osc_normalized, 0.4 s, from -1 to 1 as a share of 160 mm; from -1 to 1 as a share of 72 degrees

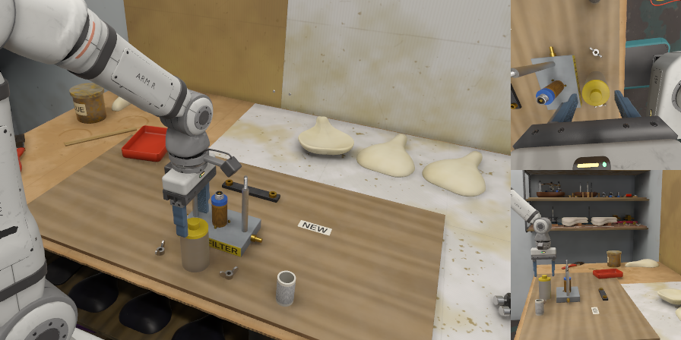R 387 -76 128, 0 0 -100, -100 2 0, 69. Base. Camera -181 -424 657, 79 31 -54, 38 -92 3

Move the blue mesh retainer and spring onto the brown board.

[0.431, -0.011, 0.140, 0.000, 0.000, 0.000, 0.09, 0.000, 0.000, 0.000]
